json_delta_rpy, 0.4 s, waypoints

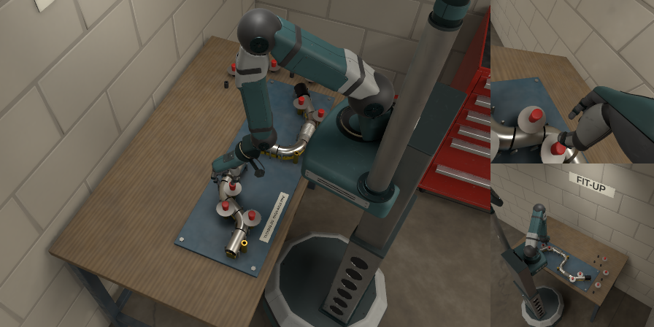R 368 223 987, 0 1 -100, 84 54 1, 18, tips 15 24 125, 15 70 126, 7 43 74. Base. Camera -146 854 2162, 34 -49 -80, -82 -57 0

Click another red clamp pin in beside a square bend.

{"arm": {"position": {"x": 82.7, "y": -126.0, "z": -0.1}, "rotation": {"roll": -0.3, "pitch": -0.2, "yaw": -21.3}, "grip": 0.19, "thumb": {"thumb_x": 0.1, "thumb_y": -0.1, "thumb_z": 0.0}, "index": {"index_x": -0.1, "index_y": -0.3, "index_z": -0.1}, "middle": {"middle_x": 0.0, "middle_y": -0.1, "middle_z": -0.1}}, "base": {"forward": -0.1, "left": 0.0, "turn_left": 0.0}}
